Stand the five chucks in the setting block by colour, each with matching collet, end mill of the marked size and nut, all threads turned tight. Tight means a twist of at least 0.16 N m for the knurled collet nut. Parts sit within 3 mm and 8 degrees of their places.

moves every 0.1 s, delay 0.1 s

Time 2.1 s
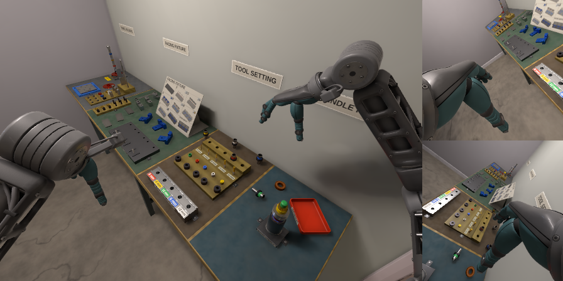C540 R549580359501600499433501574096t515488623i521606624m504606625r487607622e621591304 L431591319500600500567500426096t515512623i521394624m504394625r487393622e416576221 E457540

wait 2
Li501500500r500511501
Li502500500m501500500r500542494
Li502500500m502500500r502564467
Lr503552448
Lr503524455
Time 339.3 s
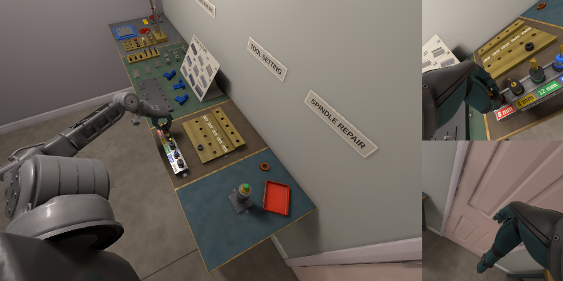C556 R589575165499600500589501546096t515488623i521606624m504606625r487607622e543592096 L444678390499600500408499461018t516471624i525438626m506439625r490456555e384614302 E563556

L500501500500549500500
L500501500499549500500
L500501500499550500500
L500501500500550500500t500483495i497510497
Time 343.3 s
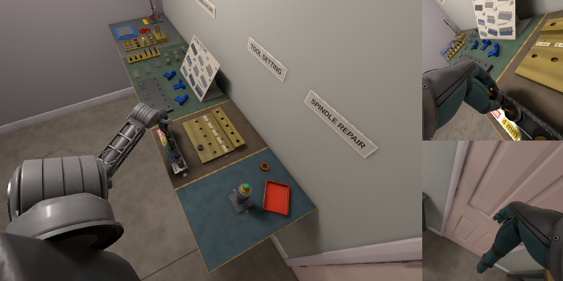C556 R589575165499600500589501546096t515488623i521606624m504606625r487607622e543592096 L444679390500600500491500400018t515471624i524438626m506438625r490460561e402638285 E563556

L500500500500553499500r500499497
L500500500500550499500
L500500500500550499500e486470533
L500500500500550500500r500499498
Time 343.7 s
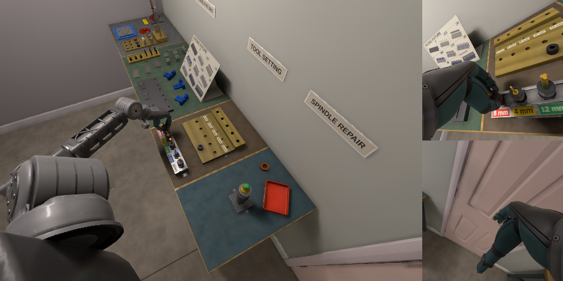C556 R589575165499600500589501546096t515488623i521606624m504606625r487607622e543592096 L444679390499600500421500438018t515471624i524438626m506438625r490459557e384617297 E563556

L500500500499553499500
L500500500499556500500
L500499500500558500500
L500500500500559500500
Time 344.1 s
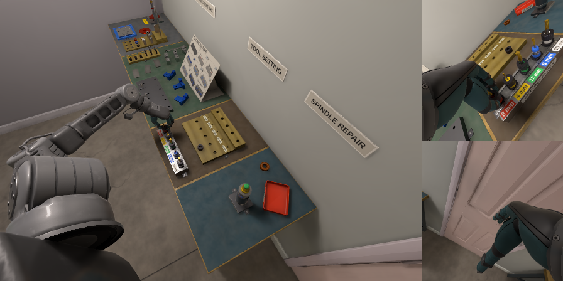C556 R589575165499600500589501546096t515488623i521606624m504606625r487607622e543592096 L444679390500600500400500509018t515471624i524438626m506438625r490458556e389612314 E563556

L500500500500559500500
L500500501500557500500t502487496i498508497m500505498r500499500
L500499500500546500500t501495499i499503499m500502499
L500499501500531500500t500501500i500499500m500499500r500501500
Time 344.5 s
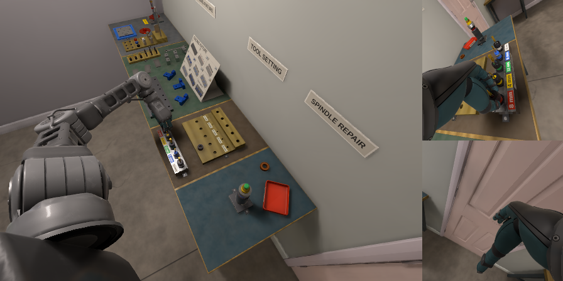C556 R589575165499600500589501546096t515488623i521606624m504606625r487607622e543592096 L444678390500600500434500575019t515472624i524438626m506438625r490457556e401606332 E563556

L499500500500507501500t499503500i500497500m500497500r500501500
L500500500500486501500t499504500i500495500m500495500
L499501499500464501500t500505500i500493499m500494500r500501504e477509476
L500501499500450500500t500502500i500495499m500496500r500501506
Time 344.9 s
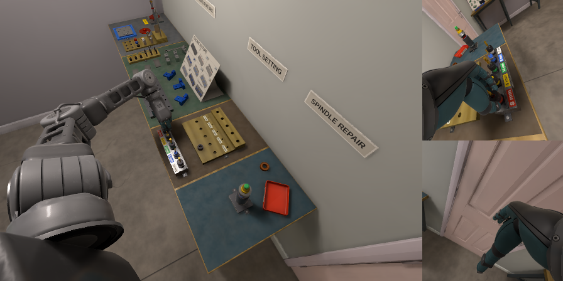C556 R589575165499600500589501546096t515488623i521606624m504606625r487607622e543592096 L444678390500600500425500567028t514476625i524433626m506433625r490458557e399607329 E563556

L499501500500442500500t501500500i500498500r500500507
L500500500500440499500r500501506e469517449
L500500500501440500500
L499500500501441500500r500501503e481516449
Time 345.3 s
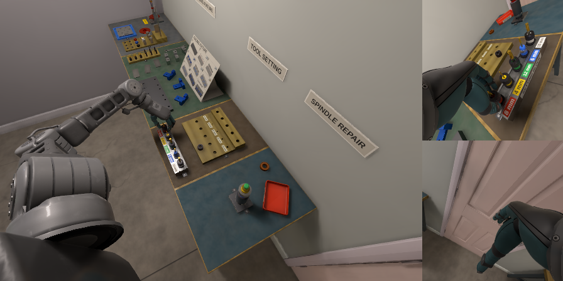C556 R588575165499600500589501546096t515488623i521606624m504606625r487607622e543592096 L444679390499600499400499492030t515476625i524430626m506431625r490460565e387613311 E563556

L501500500501444499500e499532447
L501500500501446499500e510537452
L501500500500447499500
L500500500500448500500e522532468
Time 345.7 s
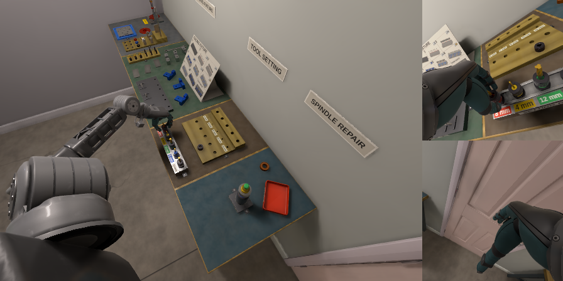C556 R589575165499600500589501546096t515488623i521606624m504606625r487607622e543592096 L444679390500600500434500425030t515476625i524431626m506431625r490460566e389625292 E563556

L501500500500447500500
L502501500500444500500
L501500500500442500500t500494500i500506500m500505500
L501501500500441501500e561533498
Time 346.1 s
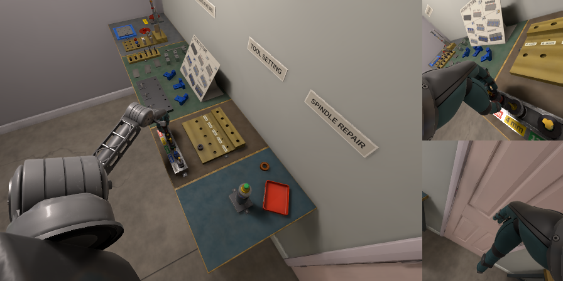C556 R589575165499600500589501546096t515488623i521606624m504606625r487607622e543592096 L444679390501600500503500400028t515475625i524432626m506432625r490460566e406640283 E563556

L501500499500450501500i500507500e542518509
L501500500500472501500t500500499i500507500m500505500
Lt501497499i499503499m500501500
Lt501490497i499504498m500503498r500499498
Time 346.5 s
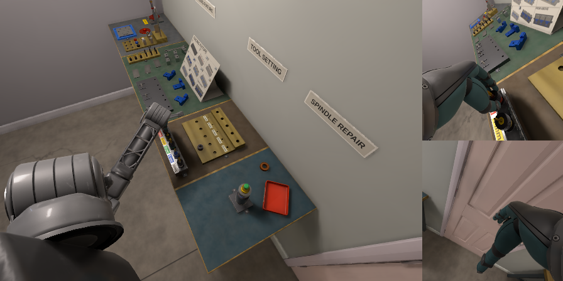C556 R589575165499600500589501546096t515488623i521606624m504606625r487607622e543592096 L444679390501600501546500411021t515473625i525437626m506437625r490460566e417645285 E563556

Lt502484496i498505498m500503498r500500497
Lt501486497i499506498m500504498
Lt501488497r500500497
Li499507498r500500497
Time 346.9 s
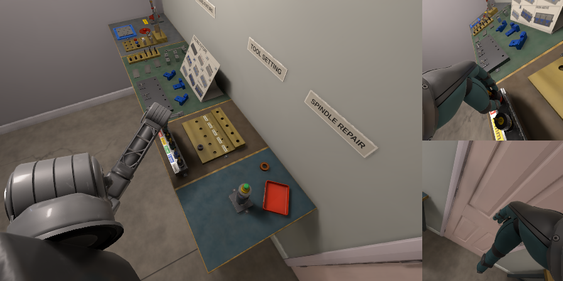C556 R589575165499600500589501546096t515488623i521606624m504606625r487607622e543592096 L444679390500600500546500411019t515470624i524437626m506436625r490460563e417645286 E563556

L500500500500510500500t501488497
L500500500500531500500t501487497m500505499r500500497e465485496
L499500500500550500500m500505498
L499499500500558500500t501486496i498508498m500506498r500499497
